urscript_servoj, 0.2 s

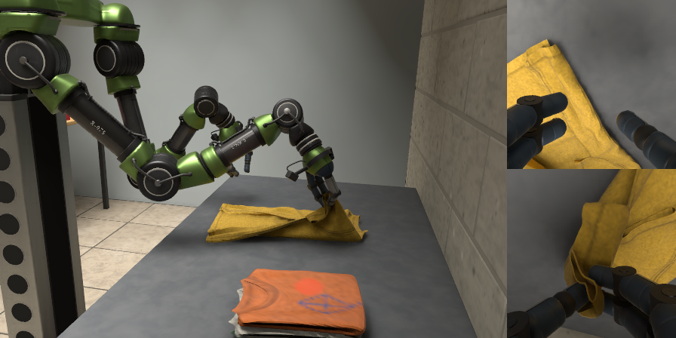R joints -12 38 84 -28 -87 -111, 748 -103 914, 30 24 -92, -57 82 3, 0, tips 0 -6 143, 12 6 145, -12 6 146. L joints -20 8 135 -38 -109 -124, 487 136 920, 25 -14 -96, 59 81 3, 39, tips 0 29 146, 12 -27 147, -12 -27 147. Torso joints 508. Base. Camera 677 -1136 1268, -11 96 -26, 99 12 1
servoj([-0.2166, 0.6604, 1.4592, -0.4855, -1.5135, -1.9409]) # right
rq_move(255) # right
set_thumb([0.000, -0.006, 0.143]) # right
set_index([0.012, 0.006, 0.145]) # right
set_middle([-0.012, 0.006, 0.146]) # right
servoj([-0.3440, 0.1343, 2.3529, -0.6552, -1.8965, -2.1658]) # left
rq_move(176) # left
set_thumb([0.000, 0.029, 0.146]) # left
set_index([0.012, -0.027, 0.147]) # left
set_middle([-0.012, -0.027, 0.147]) # left
set_torso([0.508])
set_base([0.000, 0.000, 0.0000])

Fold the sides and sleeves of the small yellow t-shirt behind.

servoj([-0.2973, 0.6852, 1.3989, -0.5988, -1.5419, -1.8406]) # right
set_thumb([0.000, -0.002, 0.141]) # right
set_index([0.012, 0.003, 0.144]) # right
set_middle([-0.012, 0.002, 0.144]) # right
servoj([-0.3701, 0.1034, 2.3716, -0.6904, -1.9383, -2.0562]) # left
rq_move(175) # left
set_thumb([0.000, 0.028, 0.146]) # left
set_base([0.000, 0.000, -0.0001])
